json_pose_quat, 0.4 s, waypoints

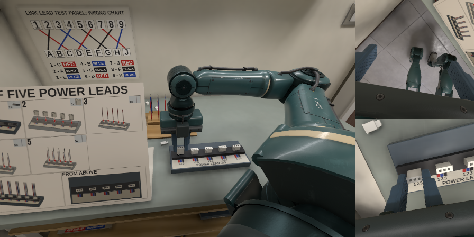R 333 -292 64, 0 0 -100, -60 -80 0, 23. L 460 233 269, 0 0 -100, 0 -100 0, 110. Base. Head -43 35. Camera 94 -60 404, 60 -55 -58, -68 -73 0
{"right": {"position": [0.333, -0.292, 0.064], "rotation": [0.000, 0.949, -0.315, -0.001], "gripper": 0.023}, "left": {"position": [0.460, 0.233, 0.269], "rotation": [0.000, 1.000, 0.001, 0.000], "gripper": 0.110}, "base": [0.000, 0.000, 0.000], "head": [-0.746, 0.613]}

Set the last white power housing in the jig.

{"right": {"position": [0.333, -0.291, 0.051], "gripper": 0.000}}
